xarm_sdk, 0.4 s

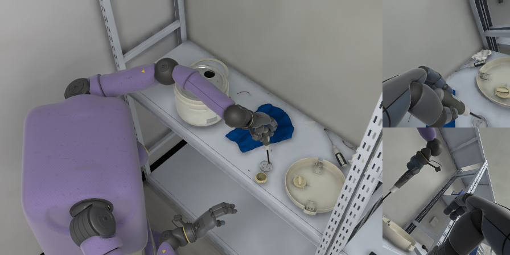R 457 -217 122, 90 9 -42, 42 4 91, 68, tips 17 -2 106, 26 82 106, 7 82 106. L 654 10 209, 14 -7 -99, -86 -50 -9, 21, tips 17 -21 105, 26 -58 106, 7 -58 106. Camera 282 -862 1445, 8 61 -79, 98 -20 -6
right.set_servo_cartesian([457.1, -217.0, 122.1, 114.7, -0.1, 95.4])
right.set_gripper_position(703)
right.move_thumb(16.9, -1.6, 105.5)
right.move_index(26.3, 82.4, 106.4)
right.move_middle(7.2, 82.4, 106.4)
left.set_servo_cartesian([653.7, 10.0, 209.1, -175.0, -7.5, -60.8])
left.set_gripper_position(219)
left.move_thumb(16.5, -21.1, 105.4)
left.move_index(26.3, -58.0, 106.4)
left.move_middle(7.2, -58.0, 106.5)

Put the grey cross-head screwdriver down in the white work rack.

right.set_servo_cartesian([457.1, -216.8, 122.3, 114.7, -0.1, 95.4])
right.set_gripper_position(708)
right.move_thumb(17.0, -2.4, 105.6)
right.move_index(26.3, 82.3, 106.3)
right.move_middle(7.2, 82.3, 106.3)
left.set_servo_cartesian([645.5, 17.8, 207.9, -175.1, -5.6, -60.3])
left.set_gripper_position(65)
left.move_thumb(19.5, -48.1, 95.4)
left.move_index(26.3, -41.0, 99.4)
left.move_middle(7.2, -49.0, 103.5)
